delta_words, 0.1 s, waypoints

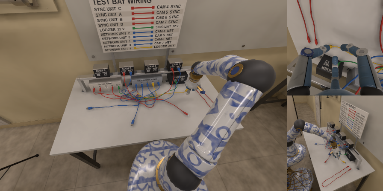R 334 624 578, 17 95 27, -98 16 8, 33, tips 0 -24 146, 22 12 147, -21 12 146. Base. Head -8 50. Camera 1525, 0 77 64, 100 0 0

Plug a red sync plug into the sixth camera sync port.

R left 10 near 60 tipnear 2 cw 29 tipleft 3 close 1t500500500i499500500m500500500 B500500500 E498500
